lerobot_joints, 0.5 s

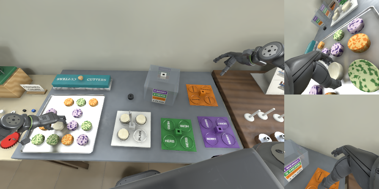R joints 51 90 -63 86 114 -36 9, 501 -508 238, 14 45 -88, 95 -30 0, 81, tips 13 -11 103, 20 89 104, 5 90 105, -8 33 56, -18 33 50. L joints 42 64 -70 79 113 -38 -79, 491 354 23, 13 6 -99, -43 90 0, 49, tips 13 -8 105, 20 -70 106, 5 -69 105, -8 -34 55, -18 -33 50. Torso joints 834. Base. Camera 125 -18 656, 58 -14 -80, -24 -97 0
{"right_j1.pos": 51.0, "right_j2.pos": 90.4, "right_j3.pos": -63.2, "right_j4.pos": 86.1, "right_j5.pos": 114.0, "right_j6.pos": -36.3, "right_j7.pos": 9.2, "right_grip.pos": 100, "right_thumb_x.pos": 12.7, "right_thumb_y.pos": -10.6, "right_thumb_z.pos": 103.2, "right_index_x.pos": 19.7, "right_index_y.pos": 88.9, "right_index_z.pos": 104.3, "right_middle_x.pos": 5.3, "right_middle_y.pos": 89.6, "right_middle_z.pos": 105.3, "right_ring_x.pos": -8.5, "right_ring_y.pos": 33.5, "right_ring_z.pos": 55.8, "right_little_x.pos": -17.6, "right_little_y.pos": 32.8, "right_little_z.pos": 50.1, "left_j1.pos": 41.8, "left_j2.pos": 64.2, "left_j3.pos": -70.5, "left_j4.pos": 78.8, "left_j5.pos": 113.0, "left_j6.pos": -37.8, "left_j7.pos": -78.7, "left_grip.pos": 61, "left_thumb_x.pos": 12.6, "left_thumb_y.pos": -7.9, "left_thumb_z.pos": 104.9, "left_index_x.pos": 20.2, "left_index_y.pos": -70.2, "left_index_z.pos": 105.6, "left_middle_x.pos": 5.1, "left_middle_y.pos": -69.5, "left_middle_z.pos": 105.4, "left_ring_x.pos": -8.4, "left_ring_y.pos": -34.3, "left_ring_z.pos": 55.3, "left_little_x.pos": -17.8, "left_little_y.pos": -33.1, "left_little_z.pos": 49.8, "t1.pos": 834.3, "forward.pos": 0.0, "left.pos": 0.0, "turn_left.pos": 0.0}

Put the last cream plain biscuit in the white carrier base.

{"right_j1.pos": 50.9, "right_j2.pos": 90.5, "right_j3.pos": -63.2, "right_j4.pos": 86.2, "right_j5.pos": 114.1, "right_j6.pos": -36.2, "right_j7.pos": 9.1, "right_grip.pos": 100, "right_thumb_x.pos": 12.5, "right_thumb_y.pos": -10.3, "right_thumb_z.pos": 103.3, "right_index_x.pos": 19.8, "right_index_y.pos": 89.0, "right_index_z.pos": 104.3, "right_middle_x.pos": 5.3, "right_middle_y.pos": 89.6, "right_middle_z.pos": 105.3, "right_ring_x.pos": -8.6, "right_ring_y.pos": 33.8, "right_ring_z.pos": 55.2, "right_little_x.pos": -17.3, "right_little_y.pos": 32.8, "right_little_z.pos": 50.1, "left_j1.pos": 44.1, "left_j2.pos": 67.7, "left_j3.pos": -70.6, "left_j4.pos": 84.9, "left_j5.pos": 110.2, "left_j6.pos": -38.8, "left_j7.pos": -72.8, "left_grip.pos": 41, "left_thumb_x.pos": 12.5, "left_thumb_y.pos": -11.4, "left_thumb_z.pos": 105.1, "left_index_x.pos": 20.3, "left_index_y.pos": -68.7, "left_index_z.pos": 105.6, "left_middle_x.pos": 5.1, "left_middle_y.pos": -67.5, "left_middle_z.pos": 105.4, "left_ring_x.pos": -8.4, "left_ring_y.pos": -34.2, "left_ring_z.pos": 53.3, "left_little_x.pos": -17.8, "left_little_y.pos": -33.1, "left_little_z.pos": 47.8, "t1.pos": 834.3, "forward.pos": 0.0, "left.pos": 0.0, "turn_left.pos": 0.0}
